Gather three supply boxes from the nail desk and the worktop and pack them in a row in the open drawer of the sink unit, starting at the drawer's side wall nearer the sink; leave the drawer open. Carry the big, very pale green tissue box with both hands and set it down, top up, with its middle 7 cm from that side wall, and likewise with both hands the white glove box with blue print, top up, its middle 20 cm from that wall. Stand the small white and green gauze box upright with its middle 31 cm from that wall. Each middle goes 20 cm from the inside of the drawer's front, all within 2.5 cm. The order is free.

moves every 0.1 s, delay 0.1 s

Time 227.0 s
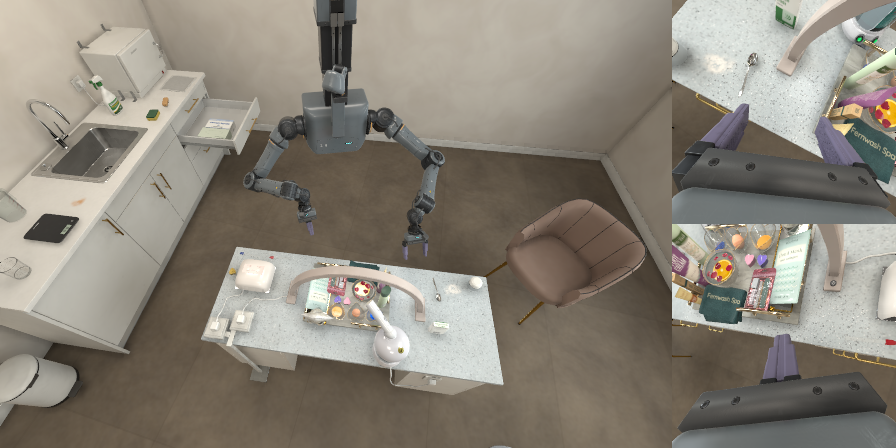C554 R478828466523582448404512476000e400796526 L612837440512582444402500479093e637772550

B507527528
B507523523
B506518518
B504513514
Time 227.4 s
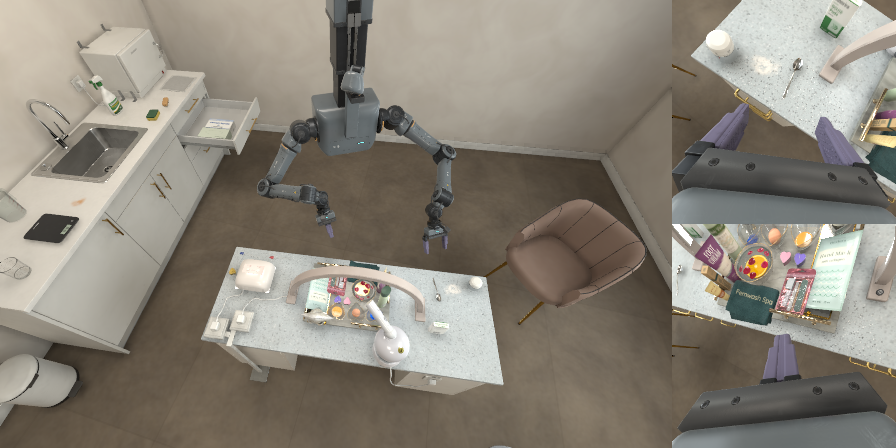C554 R498828464527582449406512469000e413796518 L633837448516582445404500471093e648772557

B502508509
B501504504
B503504498
B509509489
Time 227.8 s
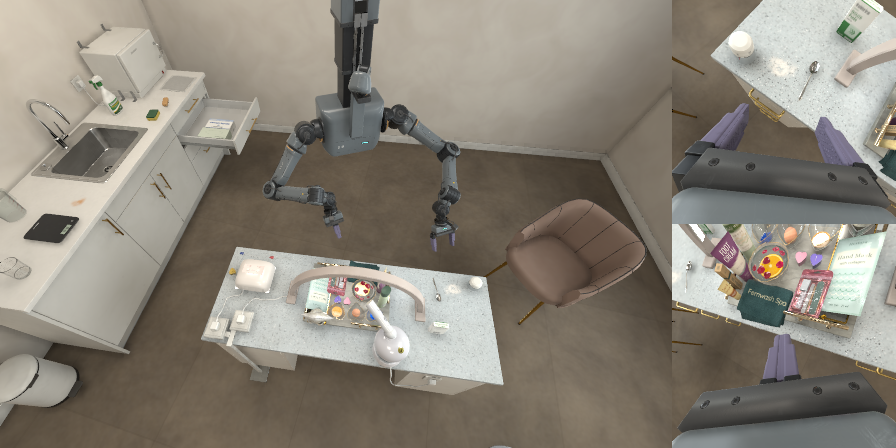C554 R506828463528582450407512466000e420796515 L642837451518582446405500468093e653772561

B517518478
B525527469
B531534461
B537539454
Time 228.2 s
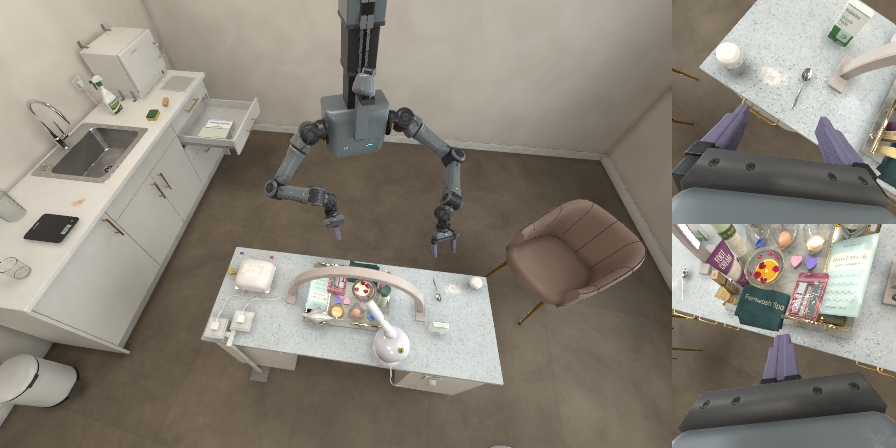C554 R506828460525582449405512472000e424796517 L641837440515582445403500474093e660773548

B541542449
B544544446
B545545444
B544545445
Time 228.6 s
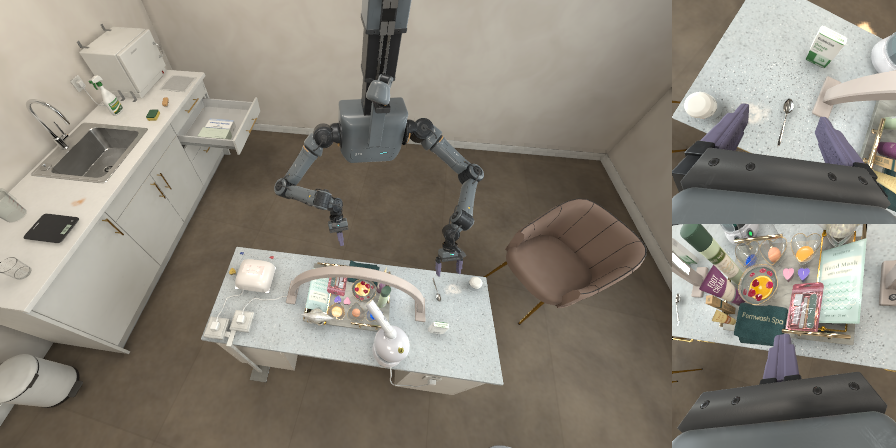C554 R509828450517582445402512487000e436796519 L640837409506582443401500489093e674772514

B541542448
B538538453
B533533459
B526527467
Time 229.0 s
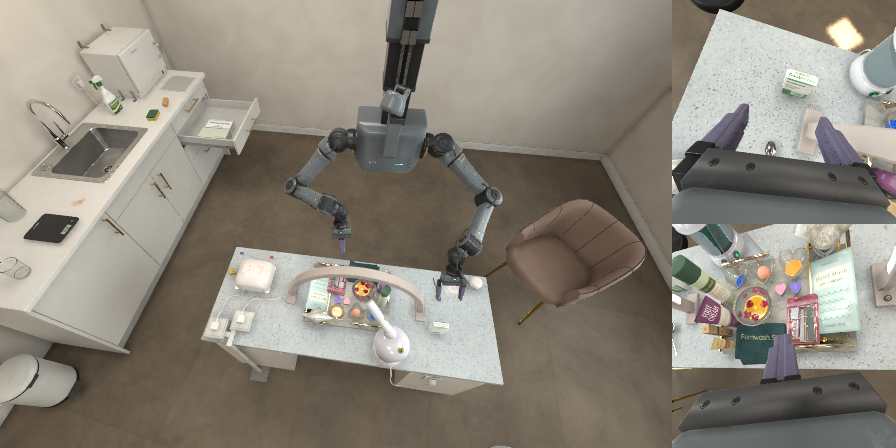C554 R510828439508582443401512503000e449796520 L632837378497582443400500506093e683772476

B518520476
B510512486
hold
hold
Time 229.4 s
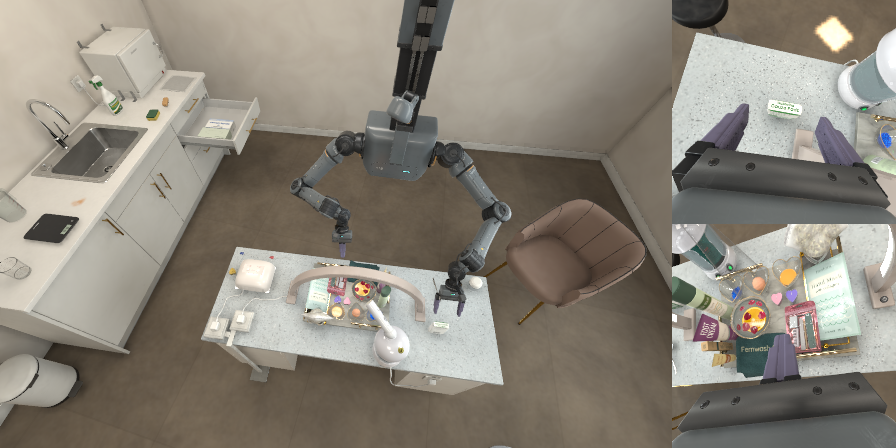C554 R510828434504582443401512511000e455796519 L627836364492582443401500513093e685772458

hold
hold
hold
L499506497
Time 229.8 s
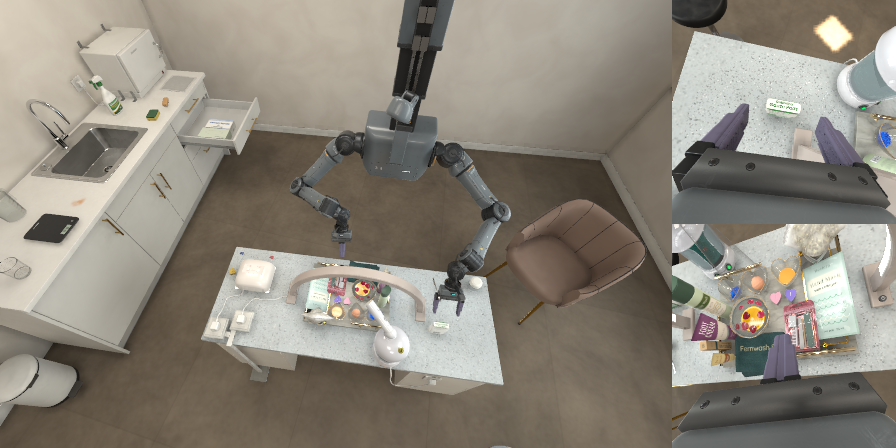C554 R509828435503582443401512511000e455796520 L627837365492582443401500513093e685773458

L497514495
L496522492
L495528488500501500500
L496531487
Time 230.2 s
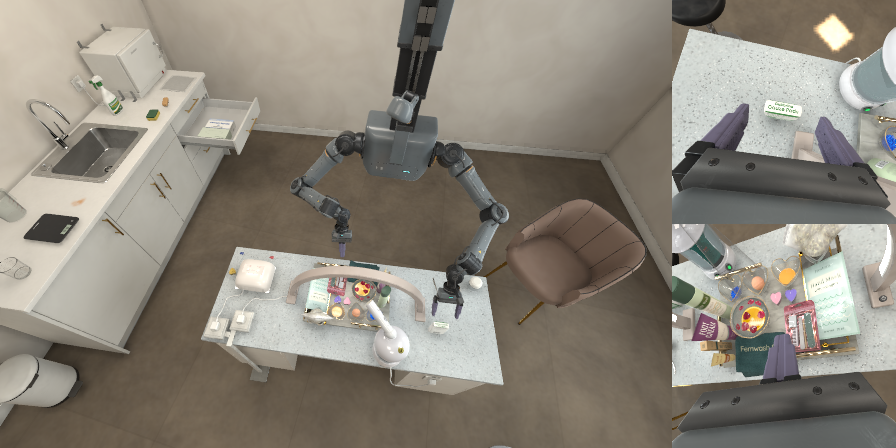C554 R510828435503582443401512511000e455796519 L626844361492582444401500514093e680776456

L496528488
L498521491499500500500
L499514494
L501507497
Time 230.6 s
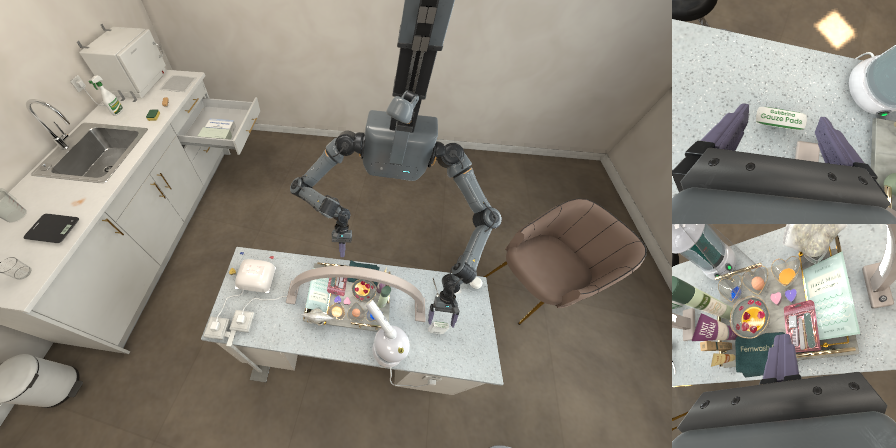C554 R510828435503582443401512511000e455796519 L624855357492582443401500514093e676779455

hold
hold
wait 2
L499503499500500500497
L499507497
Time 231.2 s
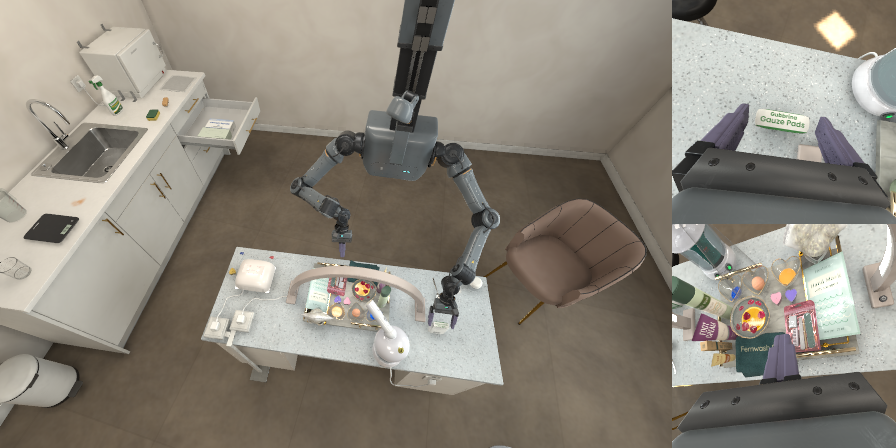C554 R510828435503582443401512511000e455796519 L624856356492582443401500514093e675779455

L499511494
L499514493
L499512494500500500497
L499508496
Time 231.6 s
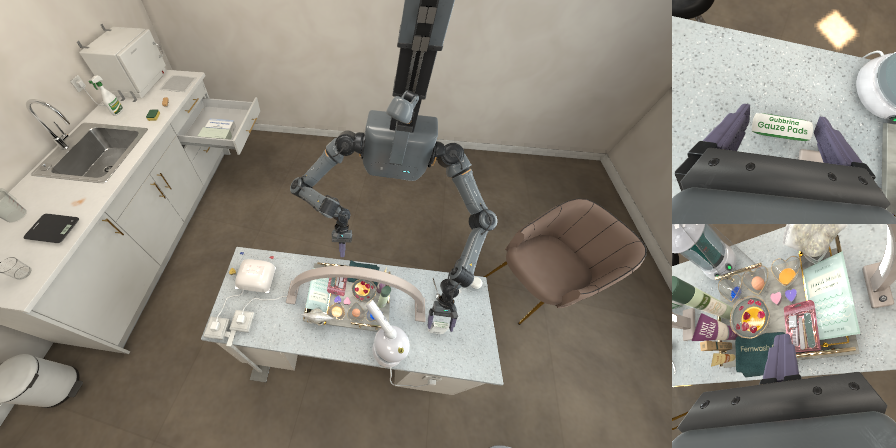C554 R510828435503582443401512511000e455796519 L624861354492582443401500514090e671781454

L500503498500500500497
L500501499
L501500500500500500497
L500500500
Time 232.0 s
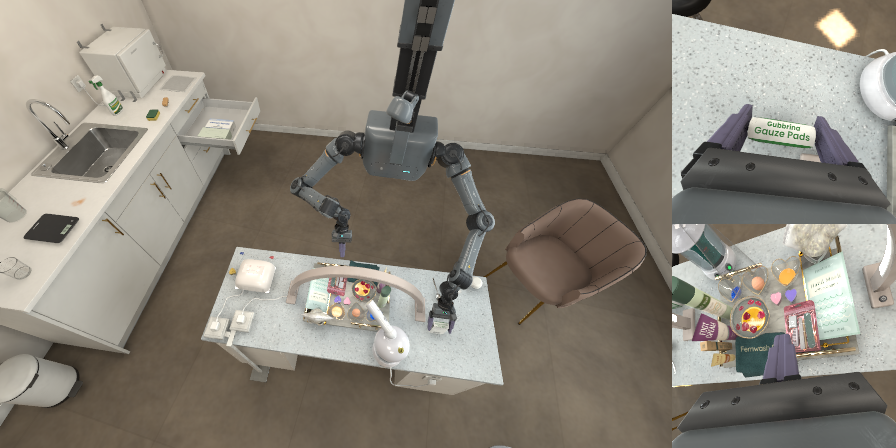C554 R510828435503582443401512511000e455796519 L624863353492582443401500514084e669782453

L500500500500500500497
hold
L500500500500500500497
hold
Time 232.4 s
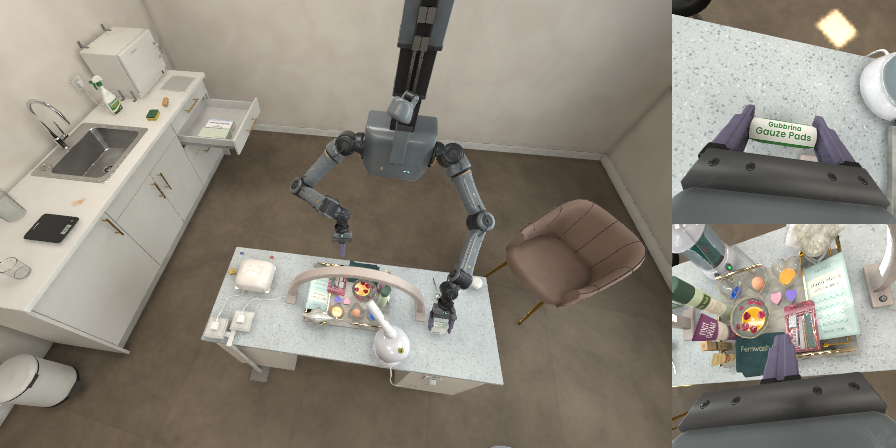C554 R510828435503582443401512511000e455796519 L624863353492582443401500514078e669782453

L500500500500500500497
hold
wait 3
L500495500
L500488501
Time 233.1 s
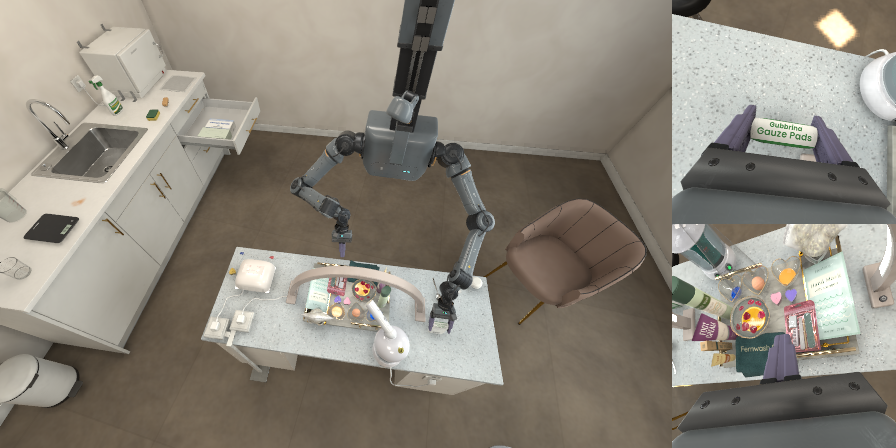C554 R510828435503582443401512511000e455796519 L624863353492582444401500514075e669782453

L500476503
L500466505
L500459507
L500459509
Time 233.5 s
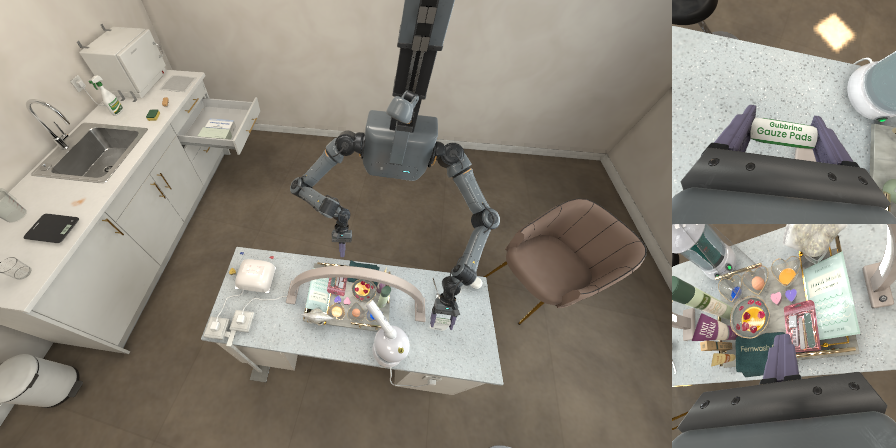C554 R510828435504582443401512511000e455796520 L623851355492582443401500514075e674778453

L500460512500498500500
L500463517500497500500
L500468523500495500500
L500473529501493500500
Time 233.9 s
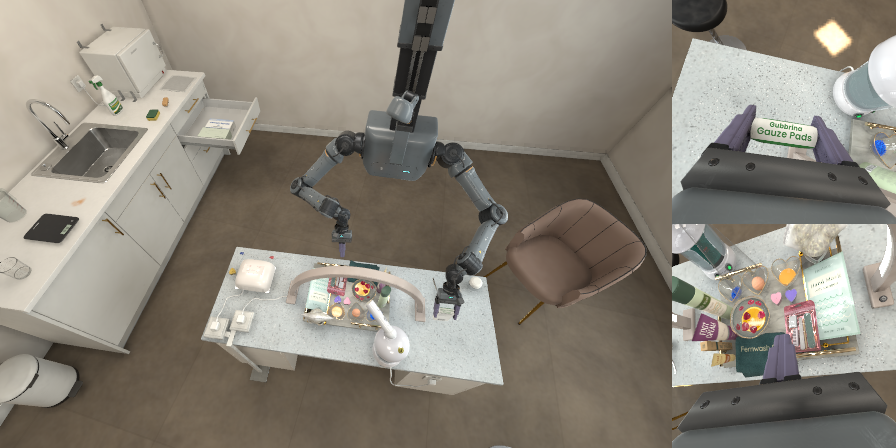C554 R510828435504582443401512511000e455796520 L624834361493582443401500511075e681773455

L499479536501491500500
L500482541500489500500
L500485544501488500500e504494500
L499486544501488500500e501483492
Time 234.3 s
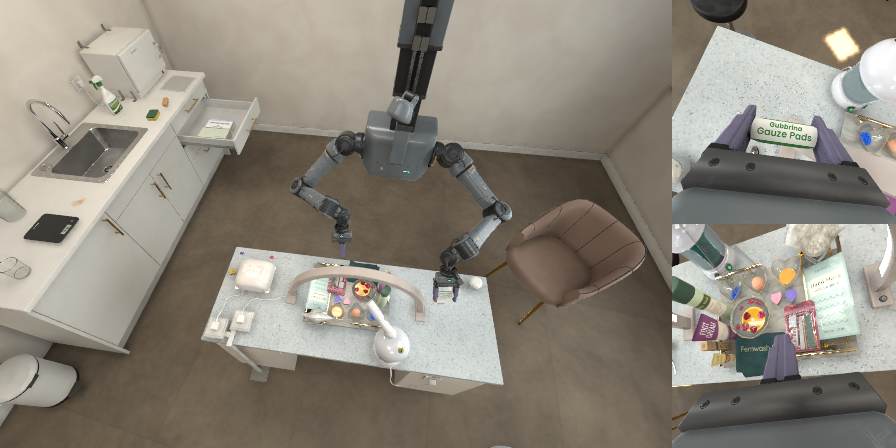C554 R510828435504582443401512511000e455796520 L624824378502582442400500497075e685771457

L499487536500490500500e501468487
L500490529500492500500e500453484
L501492527501493499500e496445482
L502494525502493499500e490449484
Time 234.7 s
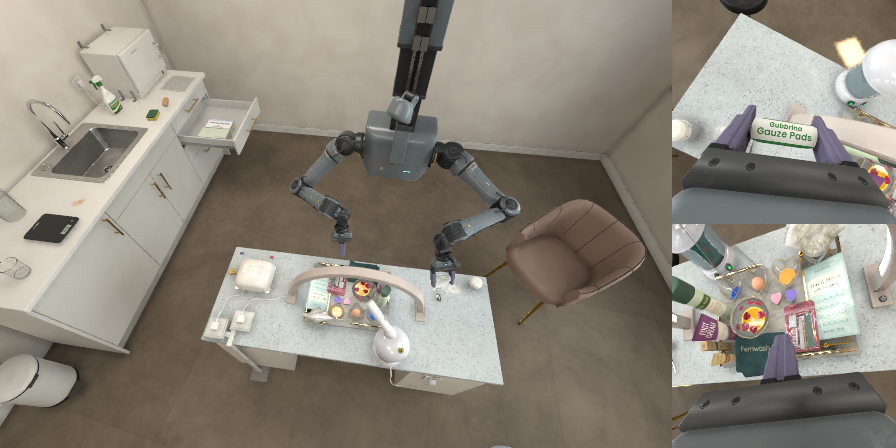C554 R510828435503582443401512511000e455796519 L623819393509581442401499483075e686758453

L501494522502493500500e489456487
L502496516501495500500e492469491
Le496486496
hold
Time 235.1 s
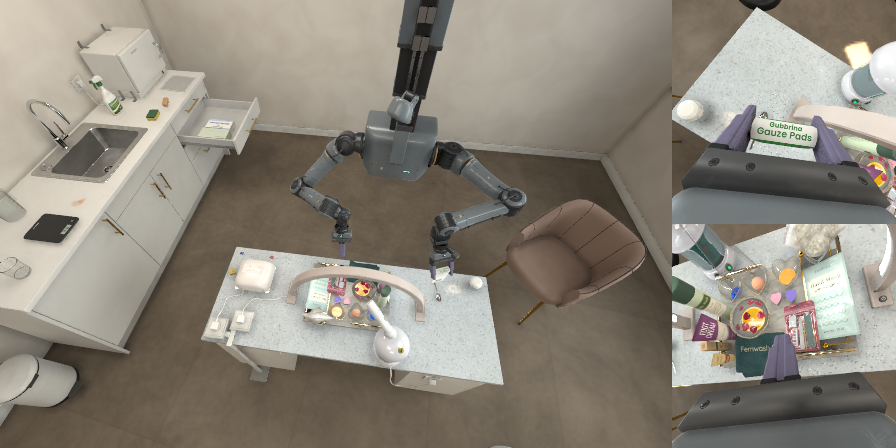C554 R510828435503582443401512511000e455796520 L624816401514582444403500475075e683739448

L500500500
hold
B499498499
B498495498
B496490495
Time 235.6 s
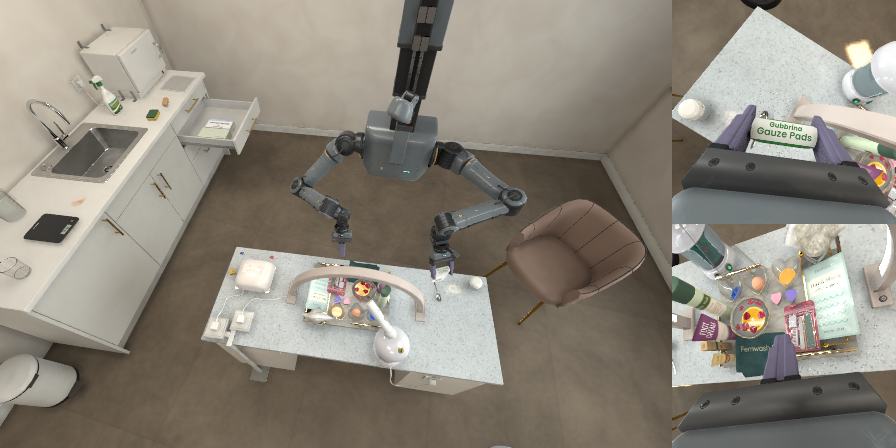C554 R509828435503582443401512511000e455796520 L623816401514582444403500475075e681738448

B494484492
B492478489
B490473487
B488468484
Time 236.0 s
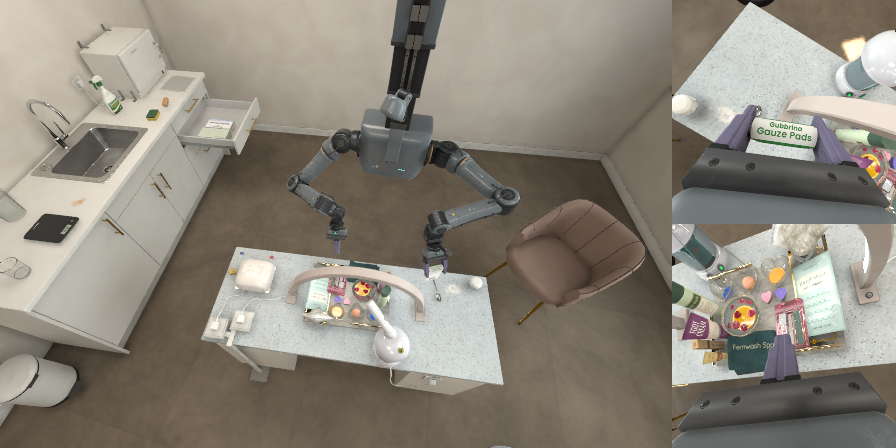C554 R501828440502582443402512513000e449796526 L615816404513582444403500478075e674738449

B486463482
B484459480
B482455478
B480452476
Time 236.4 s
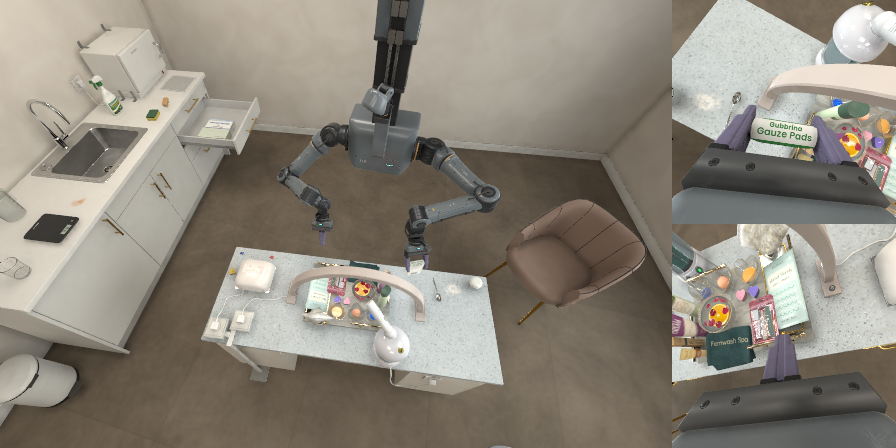C554 R481828454499582443402512519000e434796543 L592816411510582444401500483075e654738453

B479448474
B478444472
B477442471
B475439470
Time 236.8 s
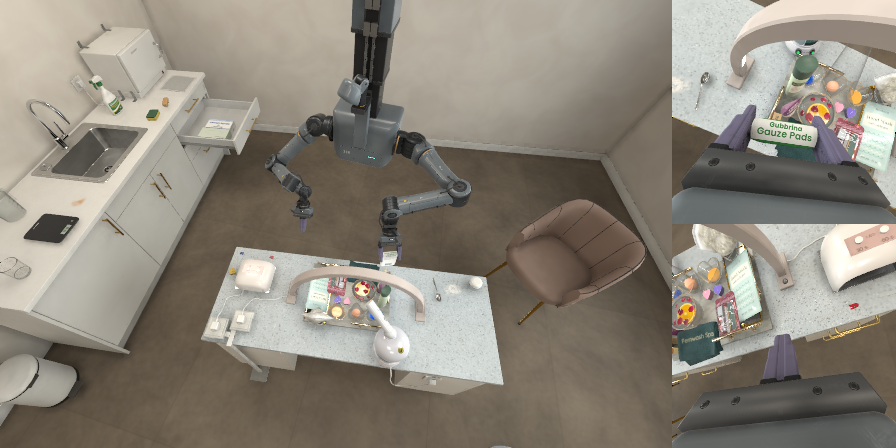C554 R454828475494582443404512526000e414796568 L561816424505582443400500491075e627738461

B474437468
B474436467
B474435467
B473434467
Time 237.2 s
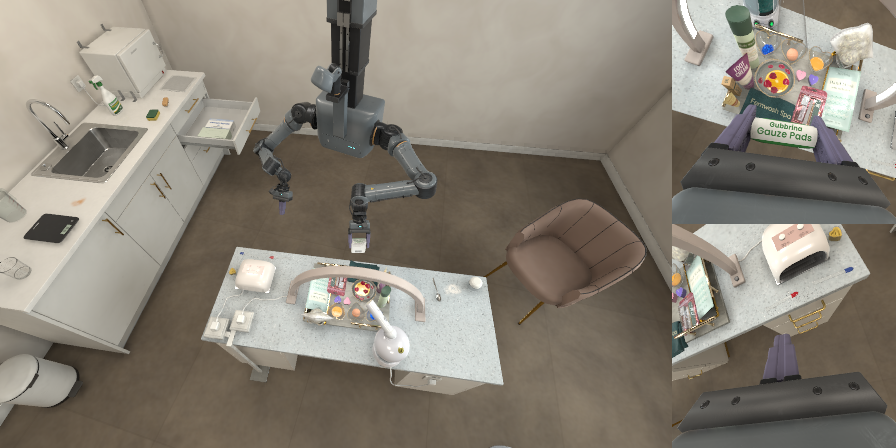C554 R423828505489582444407512536000e392796601 L525816443500582443400500501075e594738473

B473433467
B473434467
B473434467
B474435468
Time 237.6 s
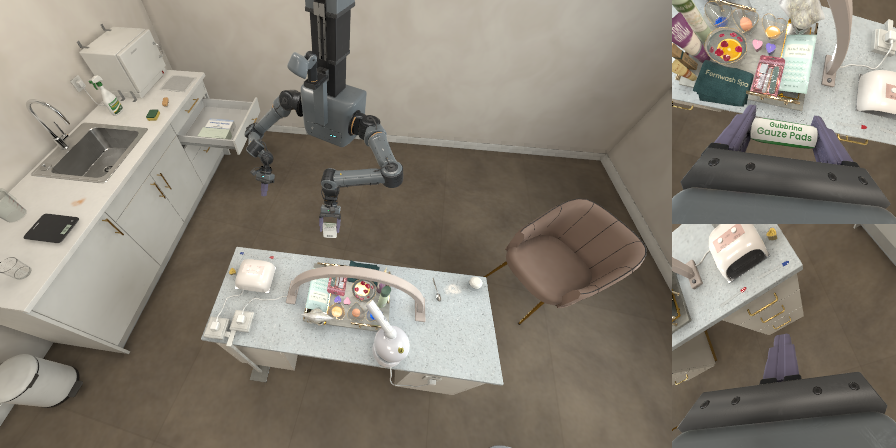C554 R393828539483582445411512545000e373796638 L488816467494582443401500511075e560738490

B475437469
B476439470
B476442471
B477444472
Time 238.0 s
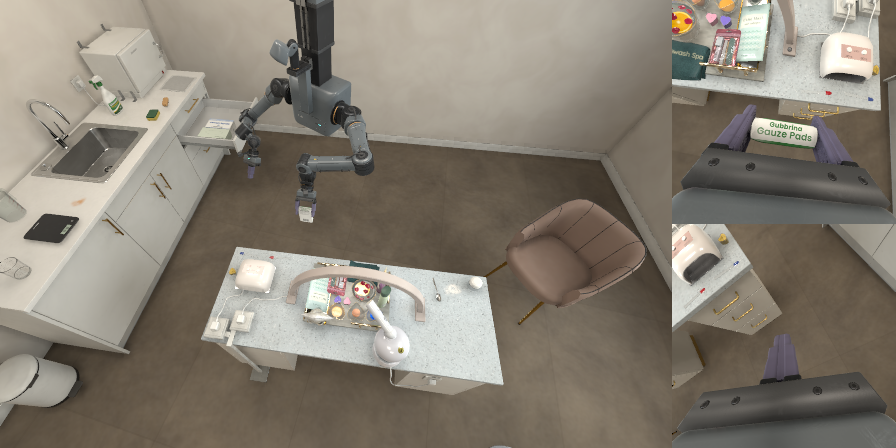C554 R369828574478582447416512553000e358796674 L456816494488582444402500521075e530738509

B479447473
B480450475
B482454477
B484459479
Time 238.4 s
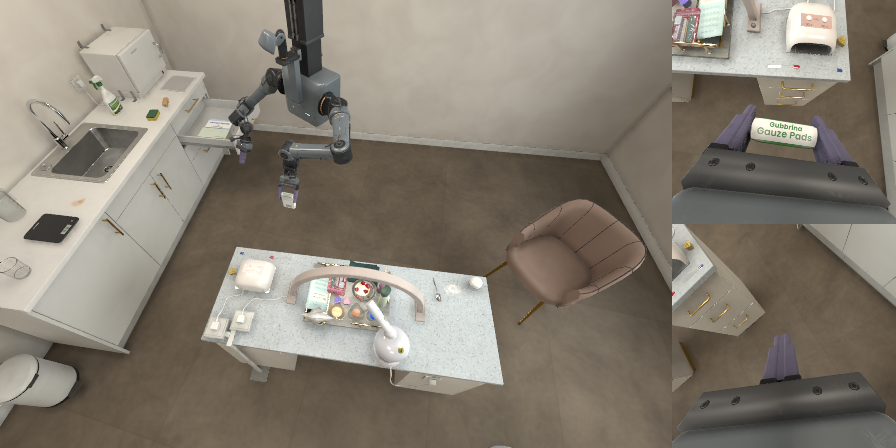C554 R351828606473582449421512560000e349796706 L431816518484582445404500529075e506738528

B486463482
B487467484
B489472486
B491478489
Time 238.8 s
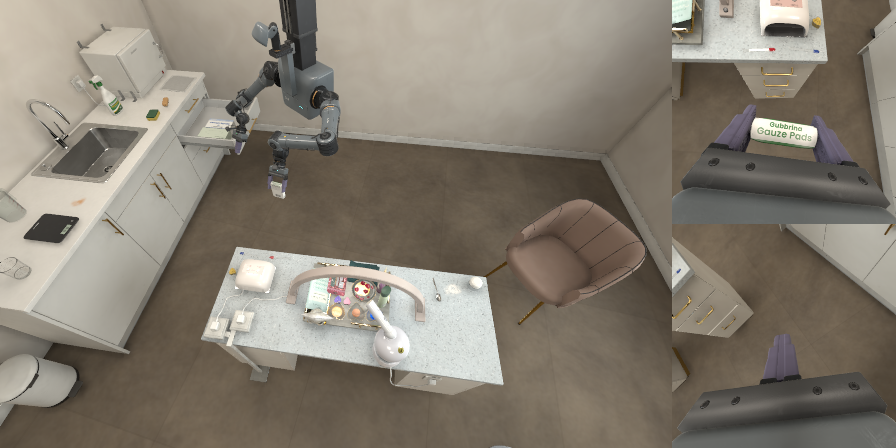C554 R340828629471582451425512565000e343796730 L415816537480582446406500534075e490738542

B494483492
B496488494
B498494496
B499497497
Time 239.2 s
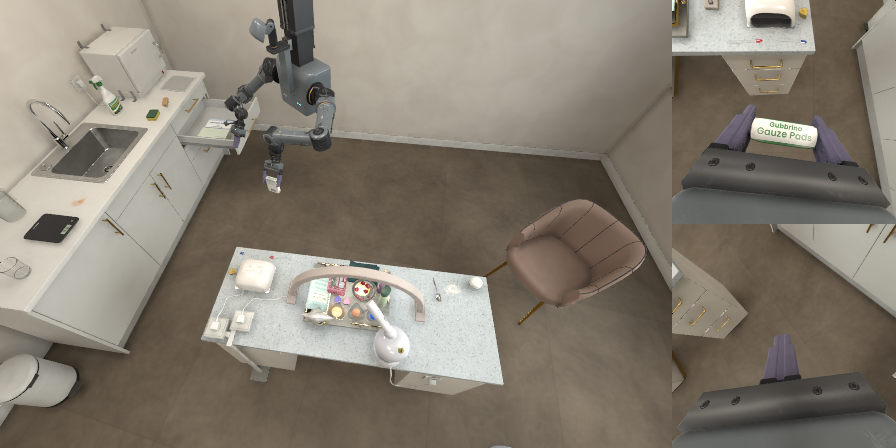C554 R335828640469582452427512567000e341796741 L408816546479582447407500537075e483738549

B501496494
B503491487
B504485479
B505479471
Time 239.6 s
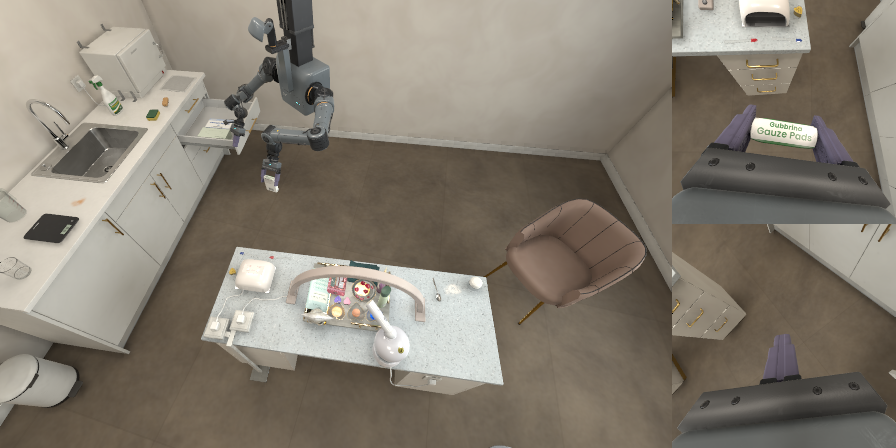C554 R333828644468582452428512568000e341796744 L404816548478582447408500539075e478738549

B506474463
B507469456
B507465451
B508461445
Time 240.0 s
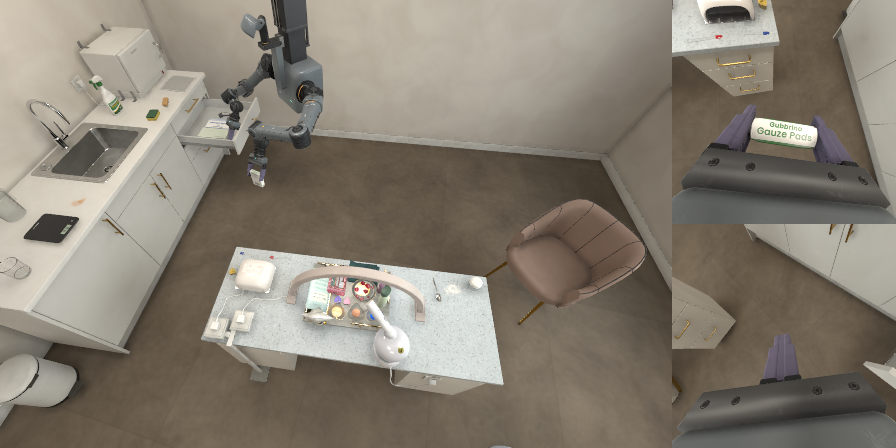C554 R320828664463582456436512576000e339796763 L379816561472582450413500549075e453738554

B509457439
B509454434
B510450430
B510448427
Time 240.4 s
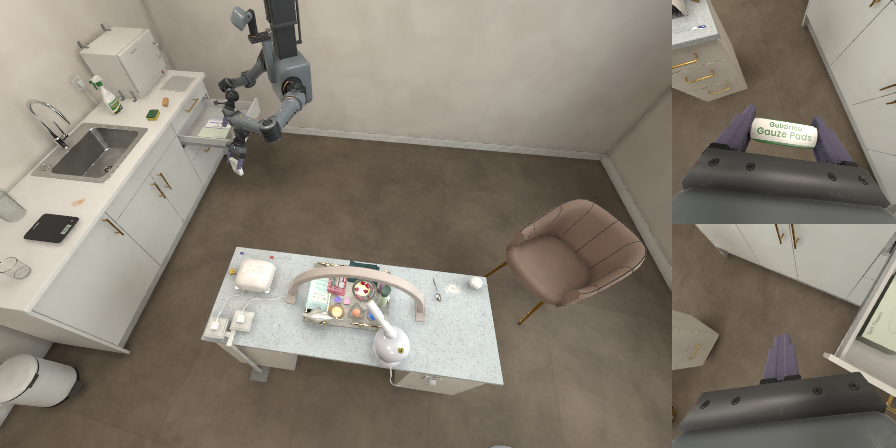C554 R302828700456582464451512587000e340796794 L341816588463582456423500564075e414738568

B510446424
B510445421
B511443420
B511442419
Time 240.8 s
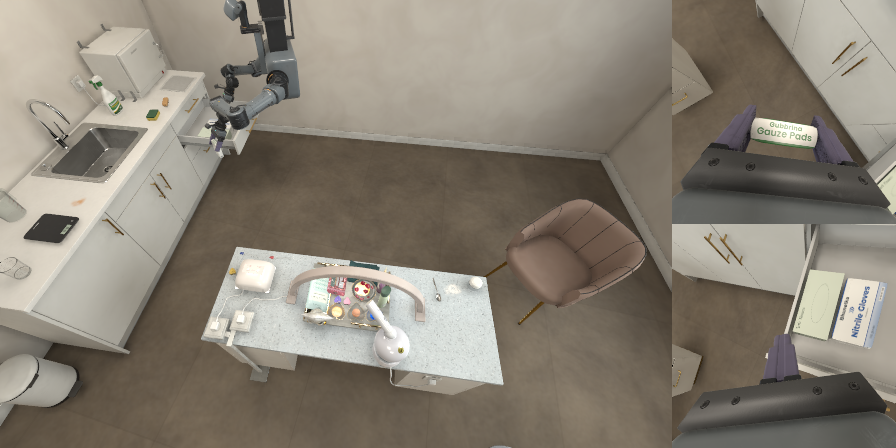C554 R291828751448582475473512596000e349796833 L303816632454582466441500580075e368738595

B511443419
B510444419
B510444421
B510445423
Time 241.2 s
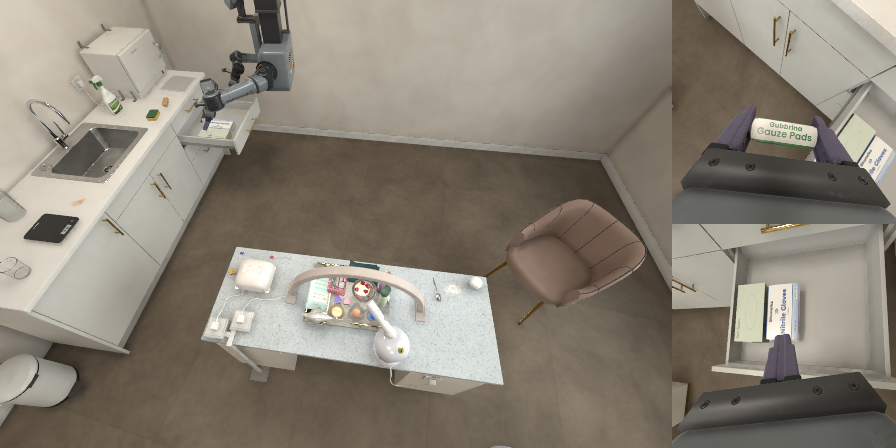C554 R292828806444582489498512599000e369796870 L274816688447582479463500593075e328738636

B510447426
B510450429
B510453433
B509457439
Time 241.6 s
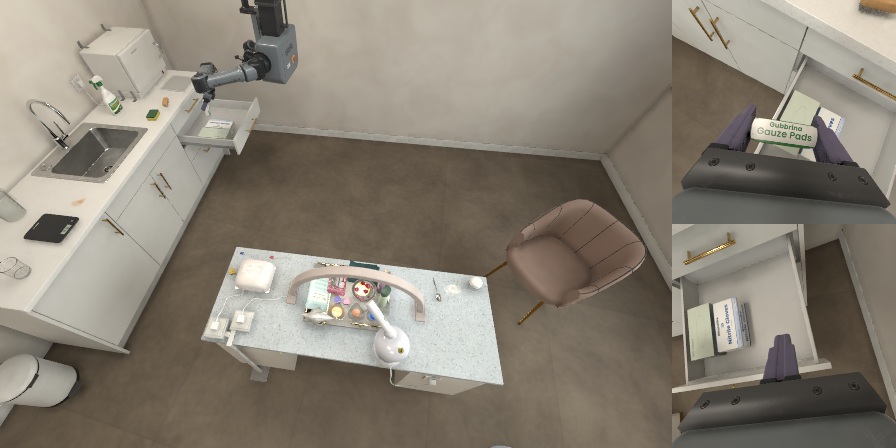C554 R306828855443582502521512597000e396796900 L261816744443582491485500599075e301738681

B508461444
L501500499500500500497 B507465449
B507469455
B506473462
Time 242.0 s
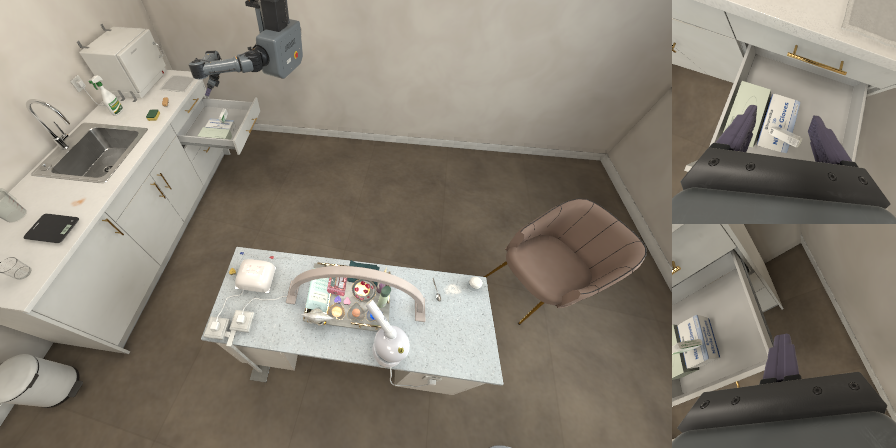C554 R325828892444582513539512591000e425796920 L260816793443582503504500600073e286738727

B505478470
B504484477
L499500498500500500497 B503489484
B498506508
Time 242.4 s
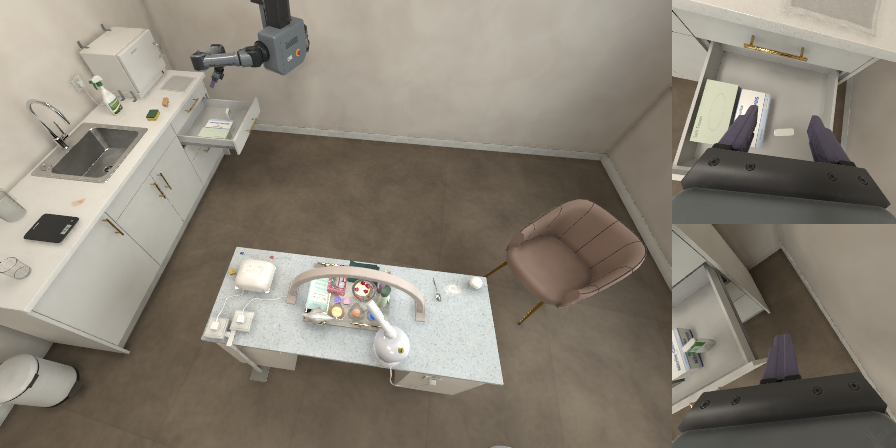C554 R336828907446582518546512588000e435796925 L263816813443582507513500599070e284738741

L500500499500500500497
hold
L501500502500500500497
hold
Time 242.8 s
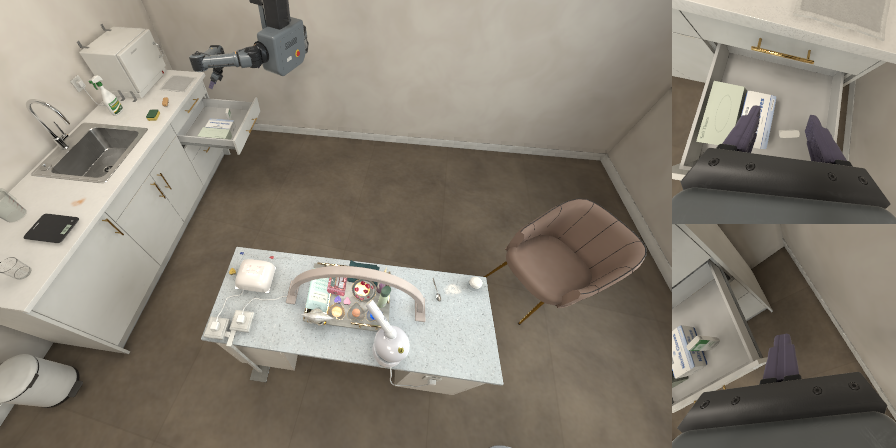C554 R333829901445582516545513588000e432796924 L261816806443582506511501599064e284738737

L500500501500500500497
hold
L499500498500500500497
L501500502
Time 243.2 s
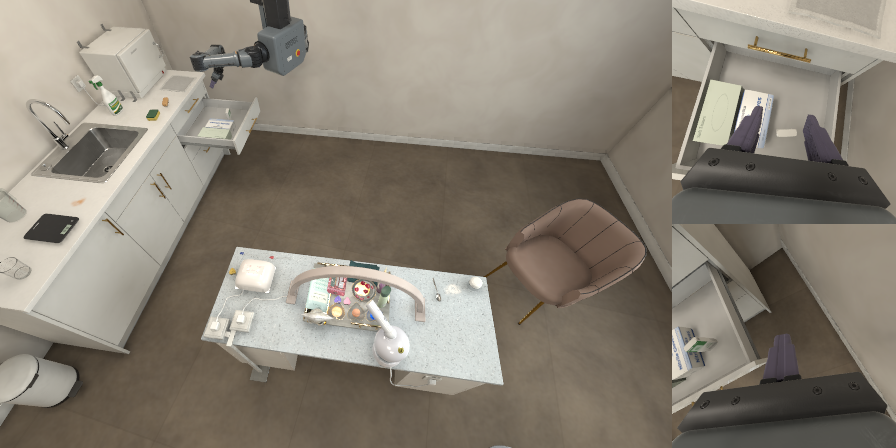C554 R334828903445582517545512588000e432796924 L262816809443582506511500599058e284738738

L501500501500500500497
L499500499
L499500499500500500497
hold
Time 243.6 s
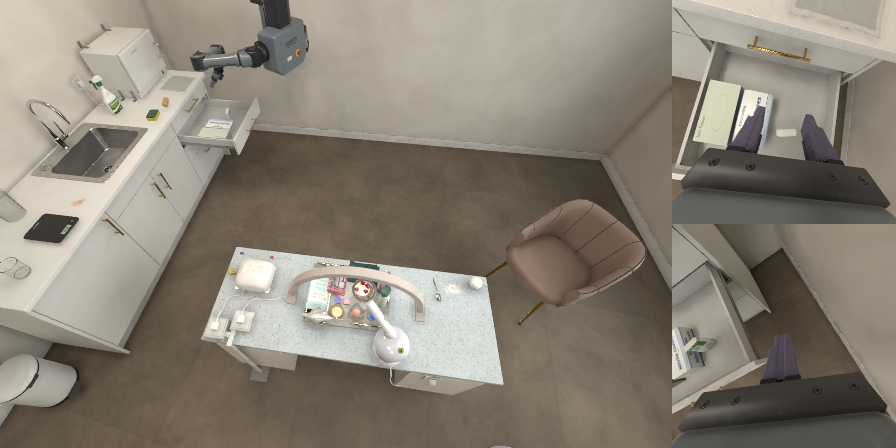C554 R334828904445582517545512588000e433796924 L262816809443582506511500599052e284738738

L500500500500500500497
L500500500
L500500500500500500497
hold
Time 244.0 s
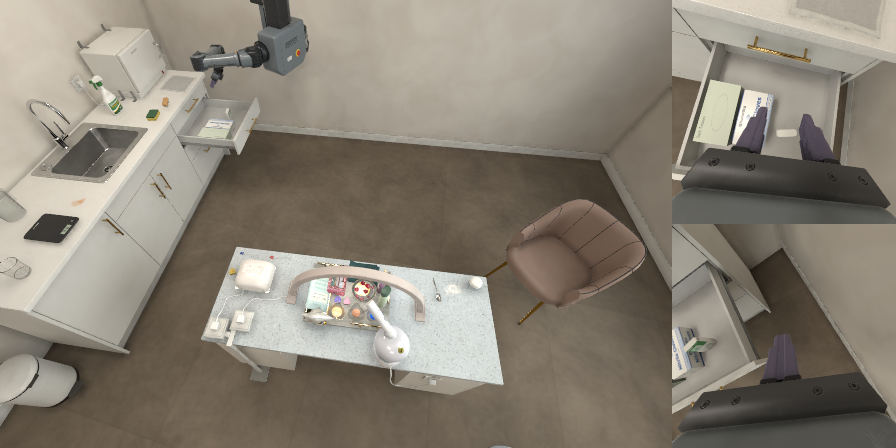C554 R334828904445582517545512588000e433796924 L262816809443582506511500599046e284738738

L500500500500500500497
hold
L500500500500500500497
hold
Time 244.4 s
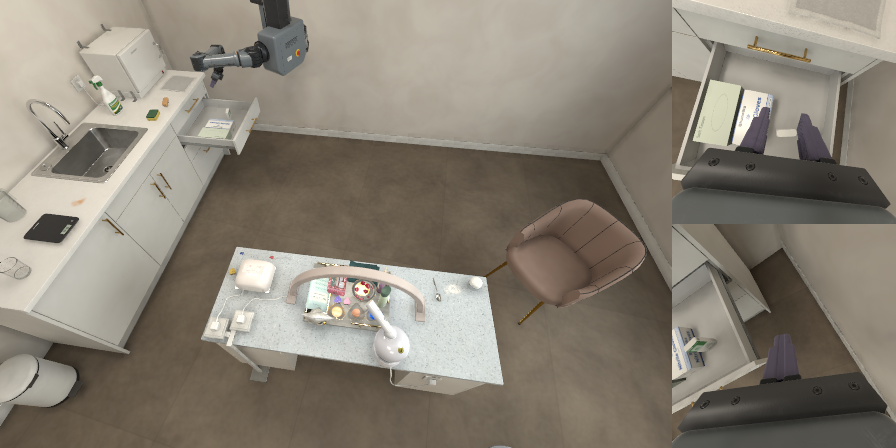C554 R334828904445582517545512588000e432796924 L262816809443582506511500599040e284738738

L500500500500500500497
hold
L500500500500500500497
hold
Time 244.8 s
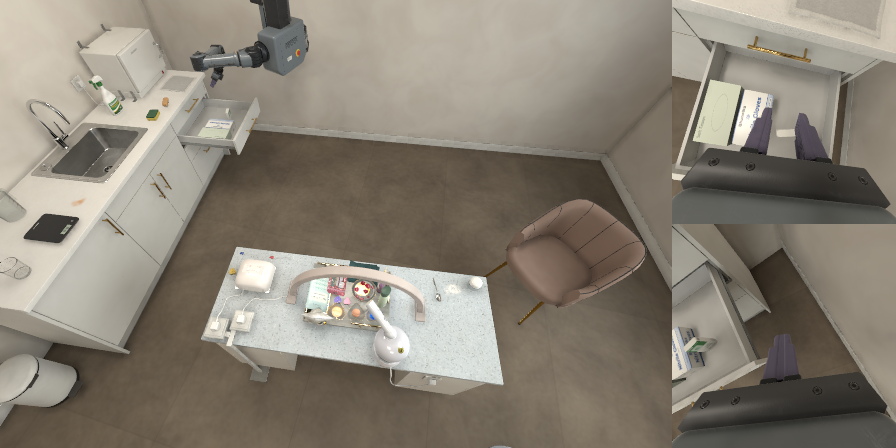C554 R334828904445582517545512588000e432796924 L262816809443582506511500599034e284738738

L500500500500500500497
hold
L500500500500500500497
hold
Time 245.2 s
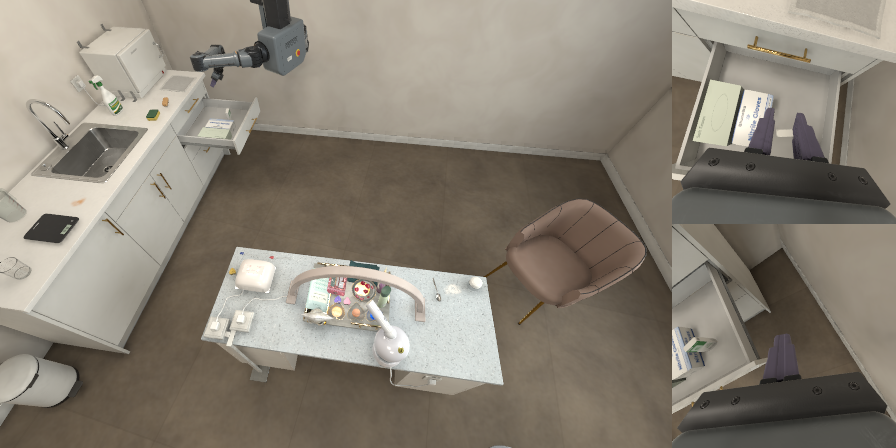C554 R334828904445582517545512588000e432796924 L262816809443582506511500599028e284738738

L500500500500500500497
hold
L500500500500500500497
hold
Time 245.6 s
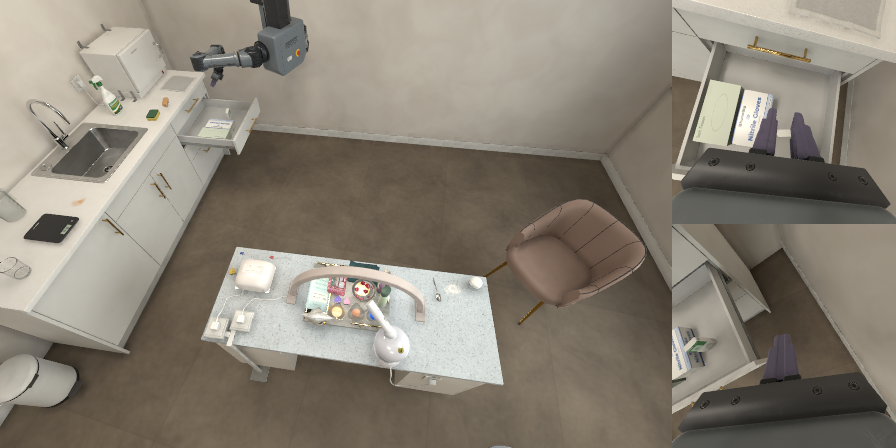C554 R334828904445582517545512588000e432796924 L262816809443582506511500599019e284738738

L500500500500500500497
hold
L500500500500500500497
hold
